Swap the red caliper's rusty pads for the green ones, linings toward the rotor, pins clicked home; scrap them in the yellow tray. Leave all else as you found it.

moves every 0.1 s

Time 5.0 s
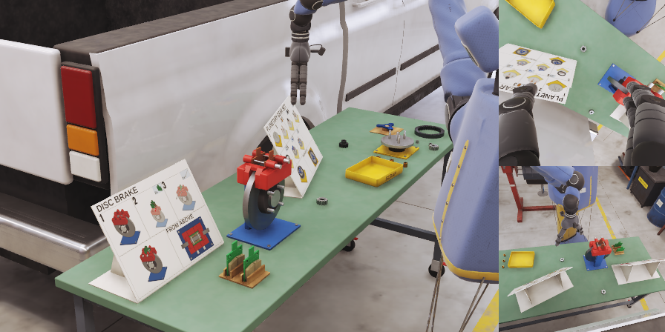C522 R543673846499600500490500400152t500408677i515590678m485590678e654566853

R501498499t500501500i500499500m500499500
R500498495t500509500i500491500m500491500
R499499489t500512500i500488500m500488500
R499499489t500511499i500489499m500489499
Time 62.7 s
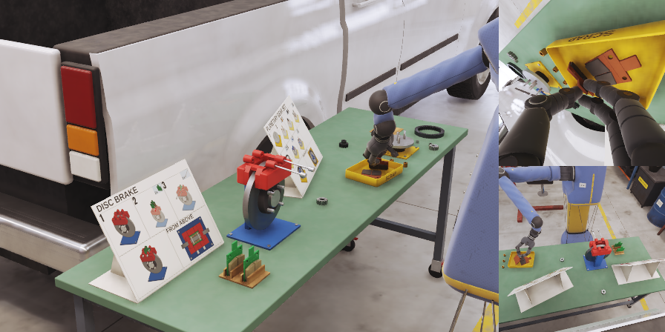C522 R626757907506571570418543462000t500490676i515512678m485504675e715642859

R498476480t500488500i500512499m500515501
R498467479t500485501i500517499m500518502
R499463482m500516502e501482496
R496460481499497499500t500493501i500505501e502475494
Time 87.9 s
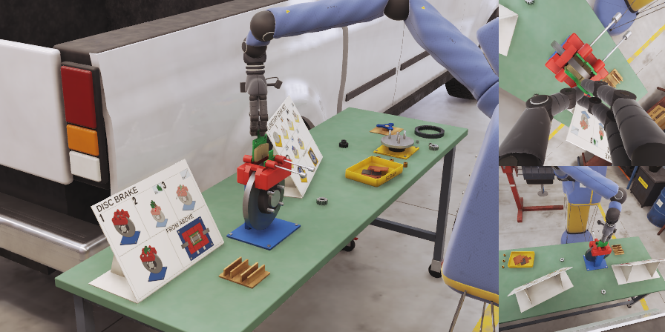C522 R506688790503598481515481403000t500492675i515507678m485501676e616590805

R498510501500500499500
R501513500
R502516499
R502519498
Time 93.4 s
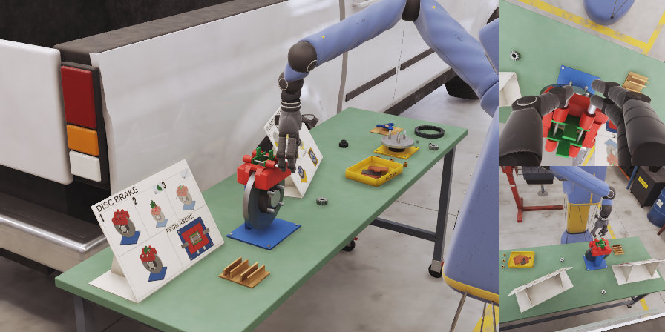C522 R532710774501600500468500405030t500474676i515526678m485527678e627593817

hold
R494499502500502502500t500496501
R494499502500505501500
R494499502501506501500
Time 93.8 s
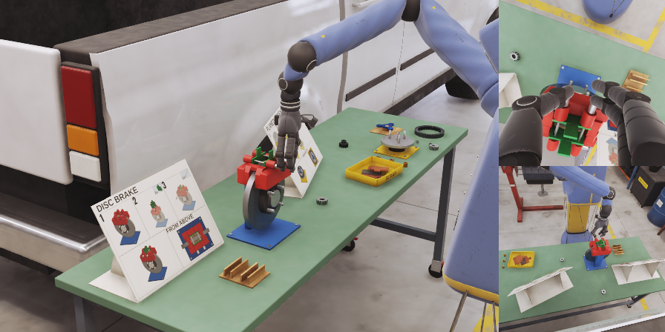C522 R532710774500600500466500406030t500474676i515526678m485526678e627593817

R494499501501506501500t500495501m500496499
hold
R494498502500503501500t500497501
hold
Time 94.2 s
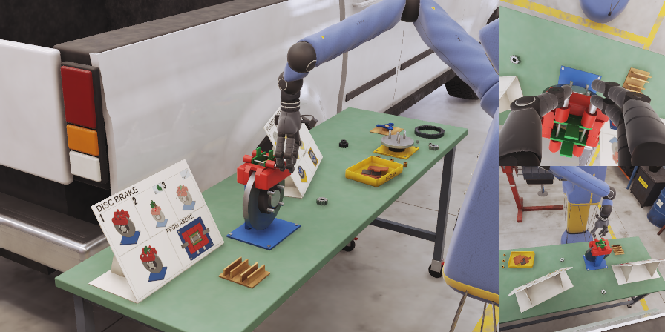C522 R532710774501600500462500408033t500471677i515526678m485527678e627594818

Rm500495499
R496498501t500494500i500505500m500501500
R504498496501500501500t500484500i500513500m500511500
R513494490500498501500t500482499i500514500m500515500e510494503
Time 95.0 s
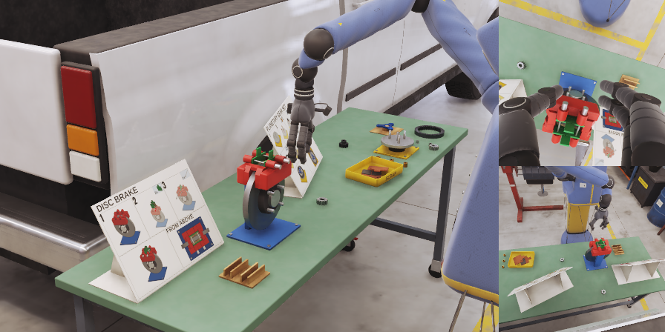C522 R542697767499600500464500407063t500456676i515541678m485542678e636586818

R516464487e517481494
R511472491
R506485495
R503495497
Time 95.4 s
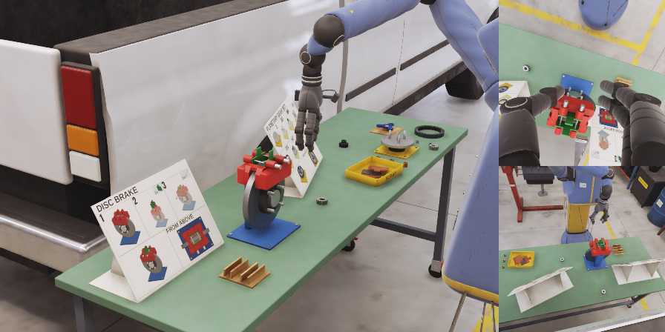C522 R546687765500600500465500406061t500458676i515541678m485541678e642580816

hold
hold
hold
hold
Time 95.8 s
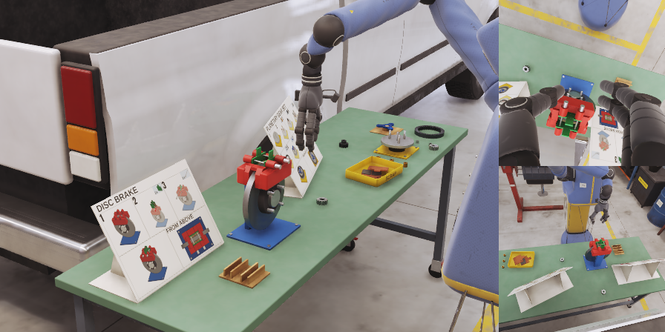C522 R547687764500600500465500406061t500458676i515541678m485541678e642580816

hold
hold
hold
hold
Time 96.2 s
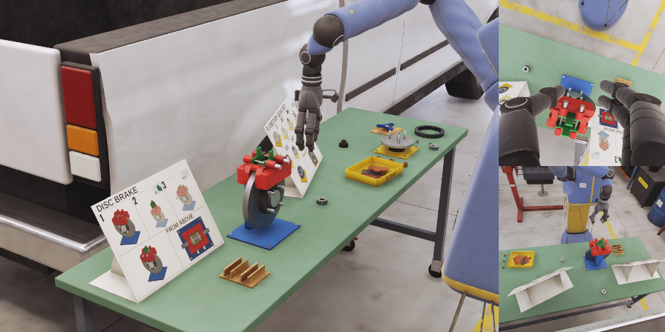C522 R546687765500600500465500406061t500458676i515541678m485541678e642580816

done
